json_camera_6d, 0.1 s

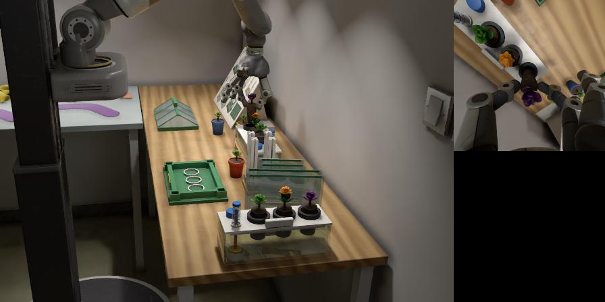R 90 -175 1855, -4 91 41, -83 -26 49, 33, tips 0 -30 176, 30 100 173, 0 27 178, -30 100 174. Base. Camera 734, 2 -93 -38
{"arm": {"position": [0.090, -0.175, 1.855], "rotation": [-0.554, 0.321, -0.768, -0.831, -0.256, 0.493], "gripper": 0.033, "thumb": [0.000, -0.030, 0.176], "index": [0.030, 0.100, 0.173], "middle": [0.000, 0.027, 0.178], "ring": [-0.030, 0.100, 0.174]}, "base": [0.000, 0.000, 0.000]}

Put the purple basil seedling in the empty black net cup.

{"arm": {"position": [0.090, -0.155, 1.863], "rotation": [-0.554, 0.325, -0.766, -0.831, -0.262, 0.490], "gripper": 0.018, "thumb": [0.000, -0.026, 0.175], "index": [0.030, 0.100, 0.173], "middle": [0.000, 0.020, 0.176], "ring": [-0.030, 0.100, 0.174]}, "base": [0.000, 0.000, 0.000]}
